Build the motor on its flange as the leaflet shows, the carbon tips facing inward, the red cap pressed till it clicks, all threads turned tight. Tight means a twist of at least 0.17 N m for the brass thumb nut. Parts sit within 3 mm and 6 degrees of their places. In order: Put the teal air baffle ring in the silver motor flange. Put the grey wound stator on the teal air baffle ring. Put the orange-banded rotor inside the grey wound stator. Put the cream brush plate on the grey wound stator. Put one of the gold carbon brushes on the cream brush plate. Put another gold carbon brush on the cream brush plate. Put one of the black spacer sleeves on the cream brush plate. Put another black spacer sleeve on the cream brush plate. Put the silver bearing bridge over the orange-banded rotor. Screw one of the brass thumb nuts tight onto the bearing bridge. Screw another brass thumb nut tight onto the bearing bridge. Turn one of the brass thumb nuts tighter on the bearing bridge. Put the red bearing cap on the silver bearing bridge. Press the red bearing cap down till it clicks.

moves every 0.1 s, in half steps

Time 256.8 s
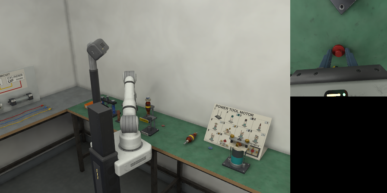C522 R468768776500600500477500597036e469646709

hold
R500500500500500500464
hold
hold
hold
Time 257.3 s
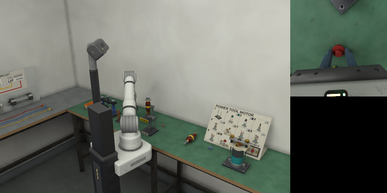C522 R468768776500600500477500597034e469646709

R502490498
R507466493500502500500
R517442485500504500500
R530424469500506500500
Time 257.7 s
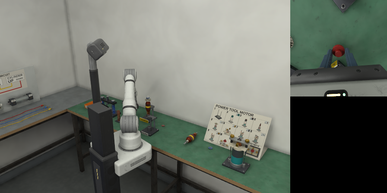C522 R471760774500600500479500598034e470641706

R545420456500508500500
R555422445500512500500
R563430439498514500500
R566438433498514500500
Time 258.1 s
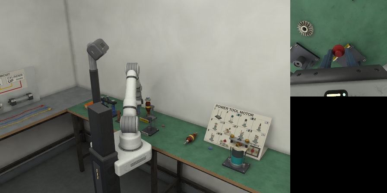C522 R483745762500600501487499599034e476626694

R568444431498516500500
R572450430498518500500
R573454428498518500500
R575458427500518500500
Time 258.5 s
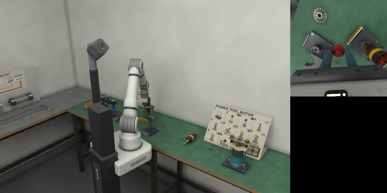C522 R498734748500600500500500600034e483616681

R575460427500520500500
R575462427498522500500
R575466427498524500500
R577468425498524500500
